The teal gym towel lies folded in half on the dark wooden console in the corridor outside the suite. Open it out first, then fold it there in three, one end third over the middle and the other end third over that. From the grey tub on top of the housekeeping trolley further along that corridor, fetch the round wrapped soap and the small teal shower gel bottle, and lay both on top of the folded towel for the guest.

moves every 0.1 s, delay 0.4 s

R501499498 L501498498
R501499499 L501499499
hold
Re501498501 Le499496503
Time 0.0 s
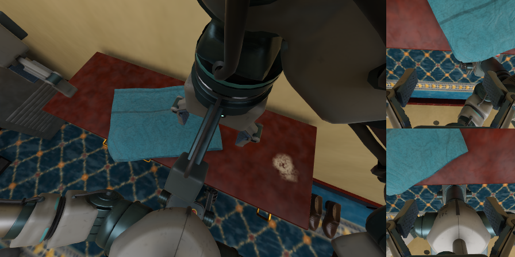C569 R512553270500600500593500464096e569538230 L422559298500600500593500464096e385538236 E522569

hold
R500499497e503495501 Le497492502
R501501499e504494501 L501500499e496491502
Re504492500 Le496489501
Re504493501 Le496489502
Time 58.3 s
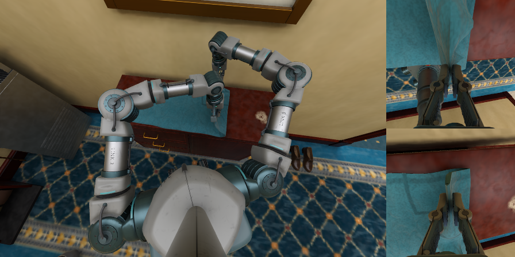C569 R540646389521598506597480485007e585587330 L530645329521598497597479487005e445585300 E484568

R469525502499500508500 L468525501502500508500e491504500
R472523502499500506500 L470522501501500506500e493503500
R476520501499500505500 L474519502500500504500e489507500
R480516501 L478515502
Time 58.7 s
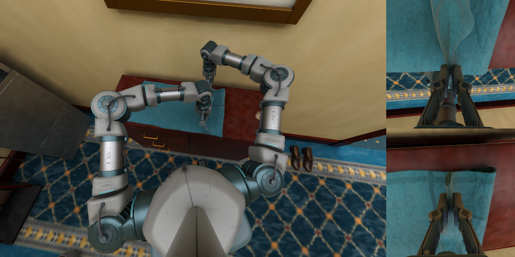C569 R526658390510599502598490486007e578593333 L516658330510599498599490487005e437588301 E484568

R483512501 L483512501501500501500
R490507499 L489507499501500501500
hold
L500498499500500501500
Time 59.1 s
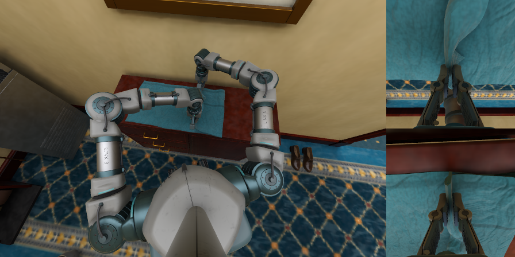C569 R514670391501600500599499486007e570601336 L503668331501600499599498487004e432590300 E484568

hold
hold
R496498499501500504540 L498498499501500504540
R492498500501500508540 L498498499502500508540
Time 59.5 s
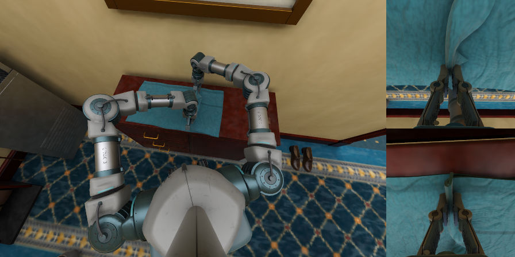C569 R510674392501600500599499486007e566603337 L498673332501600500599499486004e429592300 E484568

R491498500501500510540 L500498499502500509540
R492497499501500509540 L500497499501500509540
R495497499501500505531 L499497499501500505537
L499498498
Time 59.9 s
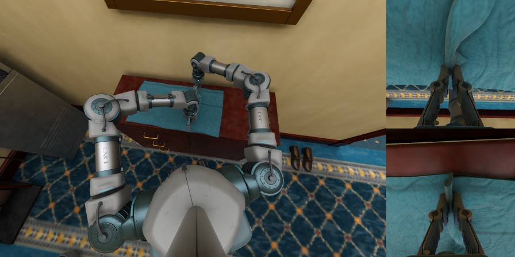C569 R509674392498600500599502486010e567603337 L498672332498600500599502486007e431592301 E484568

L498499498500500500500
hold
L500498499
hold
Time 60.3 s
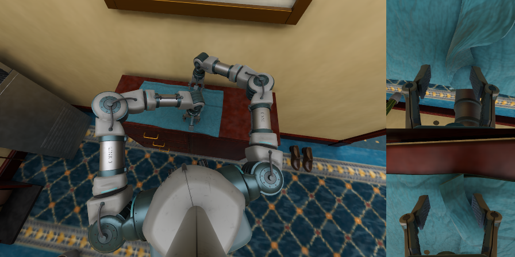C569 R506673393486599502598514486070e570605337 L498672332486599502598514487069e436590301 E484568

hold
hold
hold
hold
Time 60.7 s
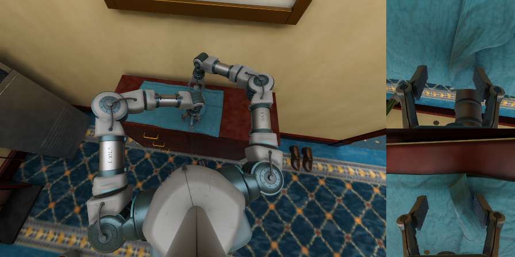C569 R506673393486599502598514486071e570605337 L498672332486599502598514487071e437590301 E484568

R506490494501500502508 L506495502500500502507
R513483491501500504500 L513491506501500504500
R517487489501500504500 L519493507501500504500
R516496489500500503500 L520499507
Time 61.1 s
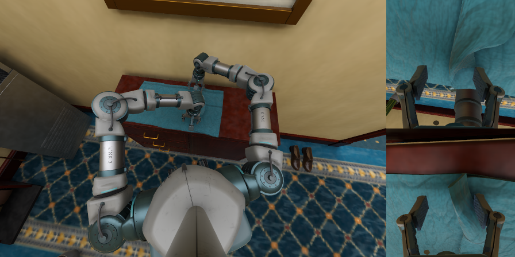C569 R506673393486599502598514486071e570605337 L498672332486599502598514487071e437590301 E484568

R512503491 L517505507500500501500
R508507492 L512508506
R502510495 L504510503e510508501
R498510498e495505502 L498510500
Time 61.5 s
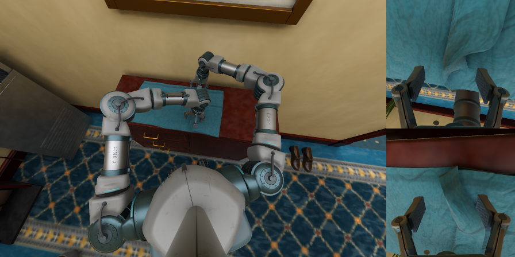C568 R511669390482598503597518486079e579603335 L503670335482598502597518487078e444590302 E484568

R497506498 L497506499
hold
hold
hold
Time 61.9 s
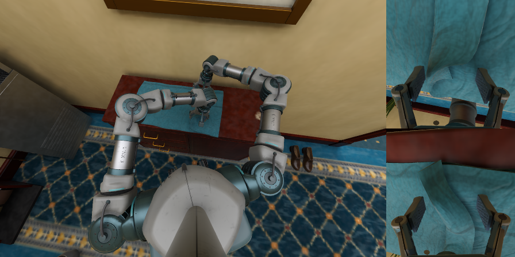C569 R514672387481598503597520486079e583604333 L508673338481598502597519487078e451593302 E484568

R491498501 L489499501
R481498502 L478499502
R476498502 L474499502
R477498501 L475498502
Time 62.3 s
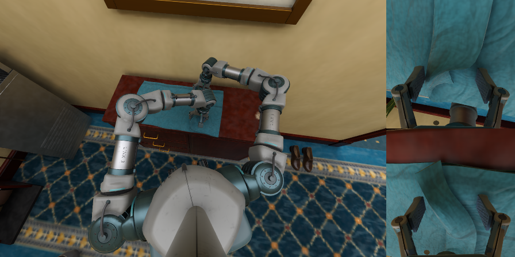C569 R514674387481598503597519486079e583604334 L508675338481598502597519487078e451594303 E484568

R480499501 L478498502
R482499501 L481498502
R482498501 L482499502
R482498501 L482499501
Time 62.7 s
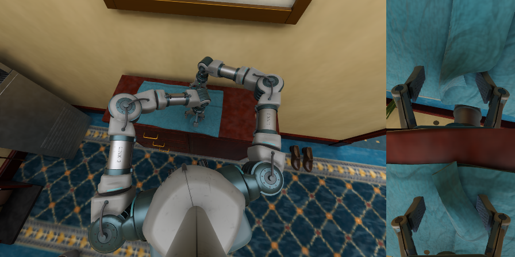C569 R507674388481598502597519486079e577605335 L501676339481598502597519487078e444593302 E484568

R489498500 L489499500
L496498500
R500498499
hold
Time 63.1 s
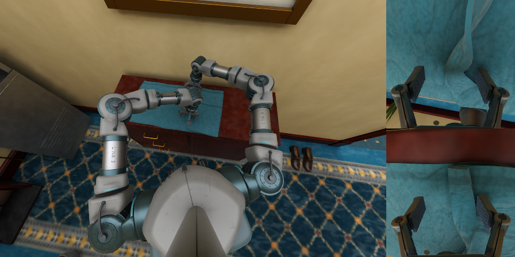C569 R499674389481598502597519486079e569606337 L492675340481598502597519487078e437593302 E484568

hold
hold
hold
hold
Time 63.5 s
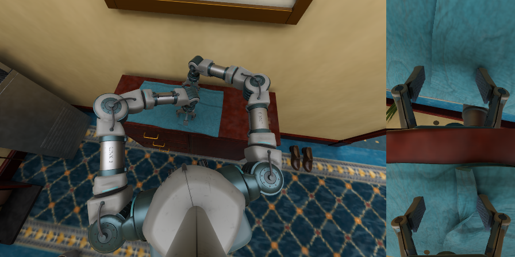C569 R497674390481598502597519486079e567606337 L490675341481598502597519487078e435593302 E484568

hold
R491498500 L493494499e497497499
R482497501 L487489500e492492497
R477494501 L483486501
R476490501 L481485502
R478485502 L480482502
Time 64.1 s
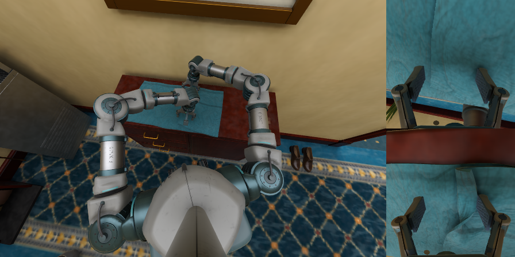C569 R496674390481598503597519486079e567606337 L489675340481598502597519487078e435593302 E484568

R482481502 L482480500500501499500
R495478503500502496500 L488481492500502496500
R510477505499503492500 L495483482499503493500
R522480507498504488500 L500486472498504489500
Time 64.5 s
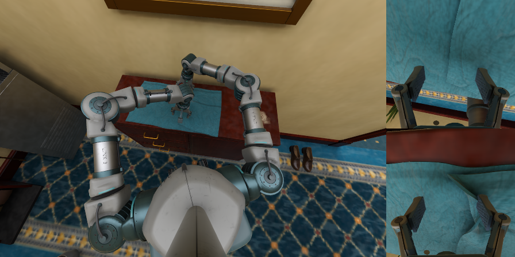C569 R486672391481598502597519486079e558606338 L482670342481598502597519487078e430589300 E484568

R526486508498504487500 L503490468497504487500e470500488
R517492505499503491500 L502494479498502491500
R506497500 L500497493499501497500
hold
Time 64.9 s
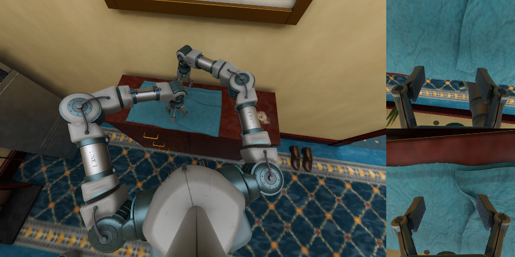C569 R487663394489599501598511483079e551603337 L478662337490599502598511483078e421585296 E484568

hold
hold
hold
hold
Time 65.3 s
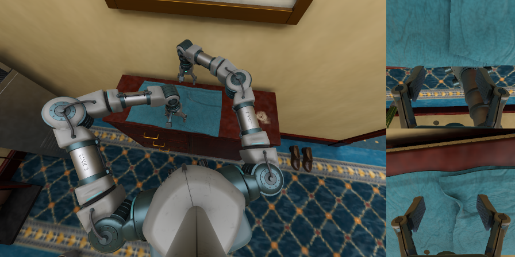C569 R493661396500600500598500480079e547601336 L479660330500600500598500479078e412584292 E484568

R501499497
hold
R500498498
hold
hold
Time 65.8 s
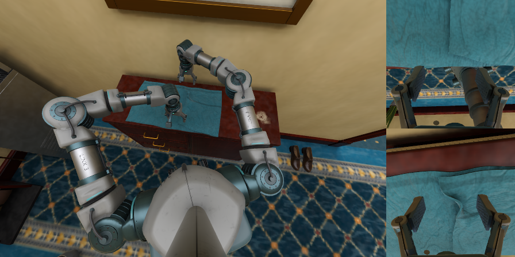C569 R493661396500600500598500480079e547601336 L479660330500600500598500480078e412584292 E484568

R511510497500498500500 L496510506500498503500
R523521496500497500500 L492521514501496505500
R526525497500496500500 L491525517501496506500
R523522497500496500500 L491523516501497506500
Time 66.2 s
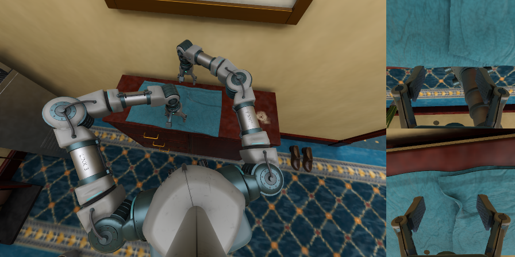C569 R493661396500600500598500480079e548600336 L479660330500600500598500480078e412584292 E484568

R516519496500497500500 L494519510502498504500
R509516497 L496515505
R503513497 L497513501501499501500
R500511498 L499511499e505505503
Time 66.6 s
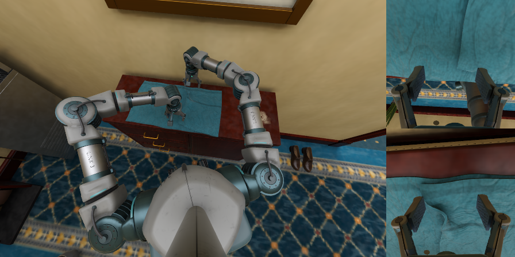C569 R503671395500600500599500485079e558604337 L475671337492600500598508485078e417589295 E484568

R500506498 L500505499
R500501498
hold
hold
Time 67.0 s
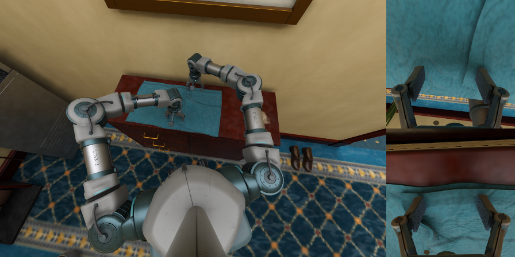C569 R505678395500600500599500486079e560607338 L474678339489599501599511487078e418592297 E484568

L498499493
L496499488
L495499486
L495499485
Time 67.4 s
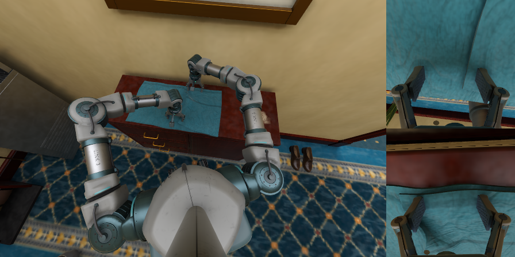C568 R505678395500600500599500486079e560608338 L474678339490599502599511487078e418592297 E484568

L495499485
L496499487
L497499491
hold
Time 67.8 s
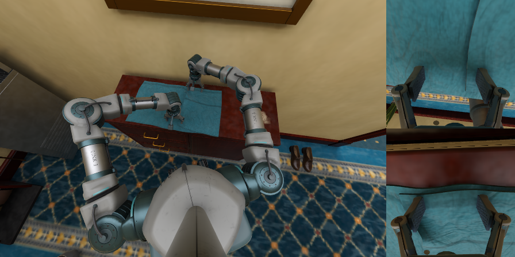C568 R505678395500600500599500486079e560608338 L473678334490599502599510487078e416591296 E484568

hold
hold
R499488499 L500488499500501500500
R496477499 L502477500500501499500
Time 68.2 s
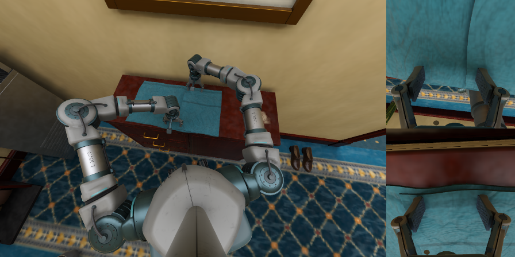C568 R505678395500600500599500486079e560608338 L472678330490599502599510487078e413590295 E484568

R489471500500501500500e485487499 L506471500499501497500
R481470502500503500500 L511472499499502496500e501490497
R473470504500504500500 L515473500499503494500e503490498
R470473504500503500500 L518475500499504493500e502497500
R481483502501502499500 L511484499e501501501
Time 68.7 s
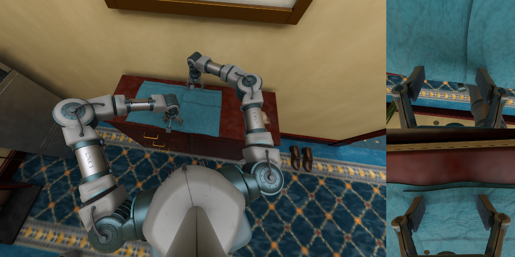C569 R504673395500600500599500486079e558604337 L472672330491600501599509486078e412587293 E484568

Le501502501
L501498499500500499500
hold
hold
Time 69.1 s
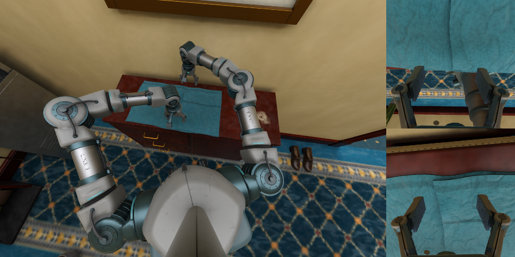C569 R494662397500600499598500482079e547601336 L479661330499600500598501482078e413584292 E484568

hold
B501503500
B504511500
B509521500
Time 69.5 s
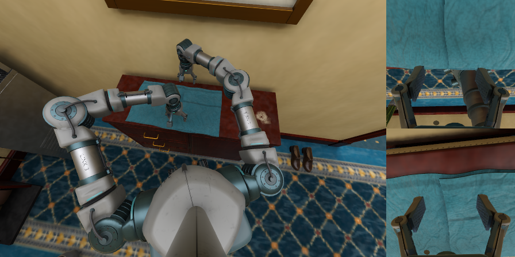C569 R493660397500600500598500481079e545600336 L480660330500600500598500481078e413583292 E484568

B514532501
B518541501
R493498497 B521549501
B524554502
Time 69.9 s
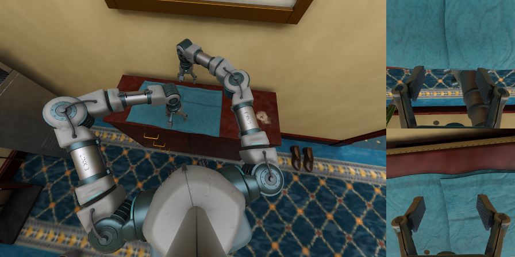C569 R492660397500600500598500481079e543600336 L479660330500600500598500481078e411584292 E484568

R499498498500500500500 B525557502
B526557501
B526556501
B524554502
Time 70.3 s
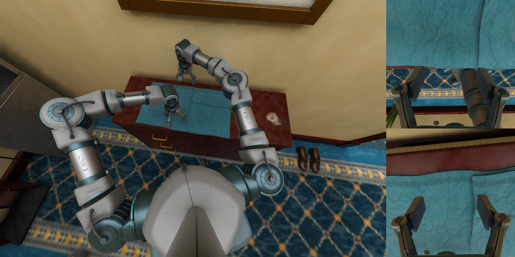C569 R490660396500600500598500481079e541600335 L477660330500600500598500481078e408584290 E484568

B522550502
B519543501
B516535501
B511526501
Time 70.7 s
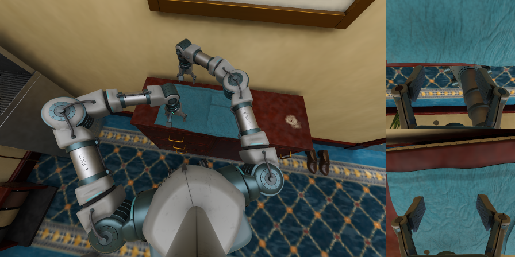C569 R492660397500600500598500481079e545600336 L479660330501600500598499481078e413584292 E484568

B507515501
hold
hold
hold
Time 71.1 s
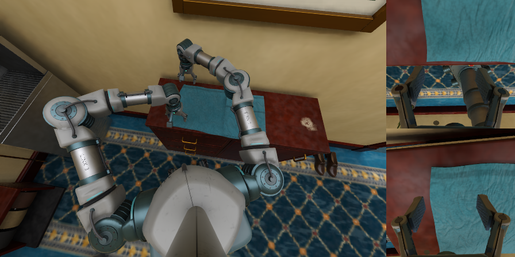C568 R494660397501600500598499481079e548600336 L481660330501600500598499481078e416583292 E484568

hold
hold
R496498497
hold
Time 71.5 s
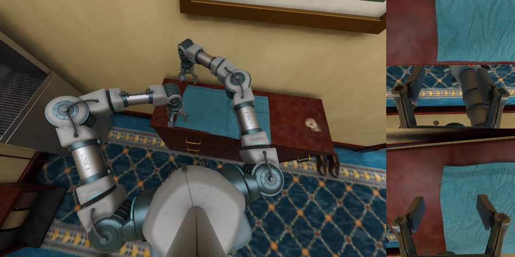C568 R495660398500600500598500481079e549600337 L482660331501600500598499481078e417583293 E484568

hold
hold
hold
R505515497500501500492 L504516505500501500493
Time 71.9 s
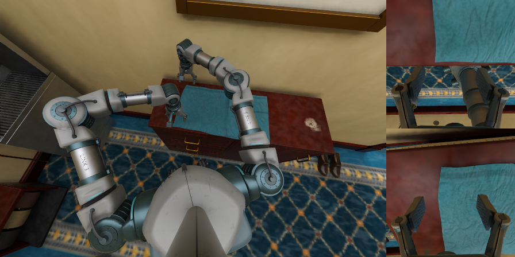C569 R492660397500600500598500481079e545600336 L480660330500600500598500481078e412584292 E484568

R509531495 L508534511
R509535496500501500500 L509537511500501500500
R507529497 L507531508500501500500
R504522496 L503524503e510514507
